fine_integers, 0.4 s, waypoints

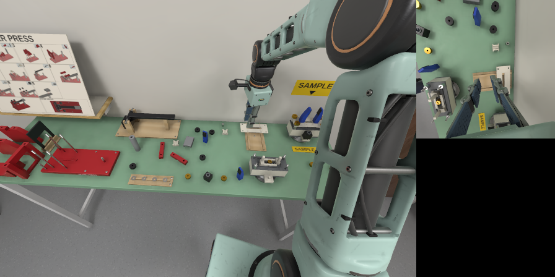R 536 145 148, 8 1 -100, 91 41 7, 28. Base. Camera -6 157 654, 61 18 -77, 29 -96 0
53592,14516,14830,16711,25901,776,2752,0,0,0

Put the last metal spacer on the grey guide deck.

60171,24792,13447,19170,23600,1680,2752,2,4,0
